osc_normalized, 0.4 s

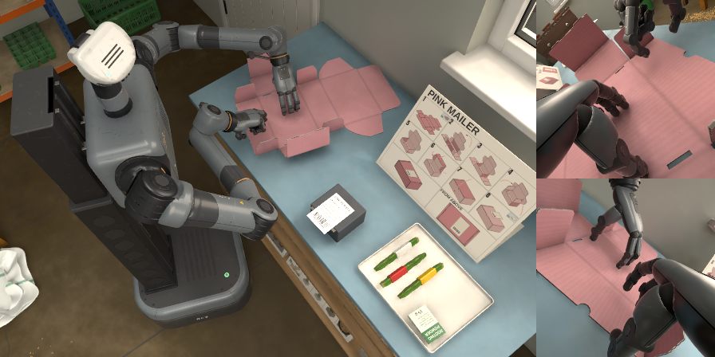R 370 147 36, 18 4 -98, 96 23 18, 39, tips 17 8 116, 27 84 117, 6 44 75, -13 40 67. L 496 256 18, 2 -1 -100, -4 100 -1, 80, tips 16 2 123, 28 -95 124, 6 -94 124, -17 -95 121. Base. Camera 279 -788 1288, 6 51 -86, 97 -24 -7

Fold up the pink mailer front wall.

[0.037, 0.007, -0.131, 0.000, 0.000, 0.000, 0.19, 0.000, 0.000, 0.000, 0.000, 0.000, 0.000, 0.000, 0.000, 0.000, 0.000, 0.000, 0.000, 0.000, 0.000, -0.010, 0.000, 0.000, 0.000, -0.77, 0.007, -0.005, 0.006, 0.000, 0.000, 0.000, 0.000, -0.008, -0.002, 0.000, 0.000, 0.000, 0.000, 0.000, 0.000]
